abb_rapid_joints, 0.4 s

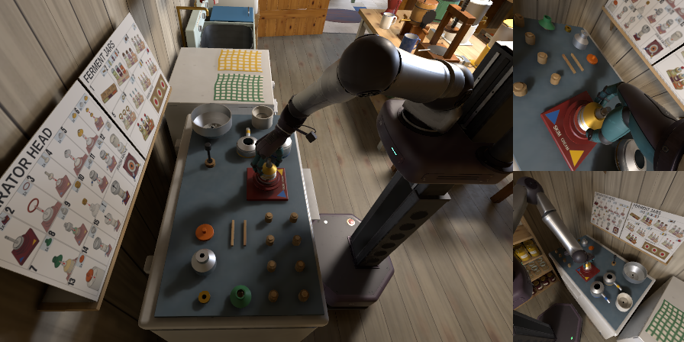R joints -27 69 -47 116 -55 -65 49, 486 -6 113, -2 4 -100, 87 49 1, 55, tips 15 10 124, 24 80 125, 7 80 125, -10 41 64, -21 39 58. Torso joints 882. Base. Camera 562 585 801, -4 -64 -77, -100 1 4
MoveAbsJ [-27.5,68.8,-47.0,116.3,-54.6,-64.6,48.9], vmax, fine, tool0;
g_MoveTo 55.4;
Set_thumb [14.6,9.5,124.2];
Set_index [23.9,79.8,125.5];
Set_middle [6.6,80.0,125.2];
Set_ring [-9.8,40.8,64.1];
Set_little [-21.0,38.8,58.2];
Set_torso [882.3];
Set_base [0.0,0.0,0.0];

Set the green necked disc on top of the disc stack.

MoveAbsJ [-28.7,64.6,-49.4,118.0,-58.5,-64.0,51.0], vmax, fine, tool0;
g_MoveTo 67.9;
Set_thumb [14.7,4.5,124.2];
Set_index [23.9,88.0,125.5];
Set_middle [6.6,88.1,125.2];
Set_ring [-9.8,40.8,65.1];
Set_little [-21.5,38.9,58.6];
Set_base [-0.1,0.2,0.0];
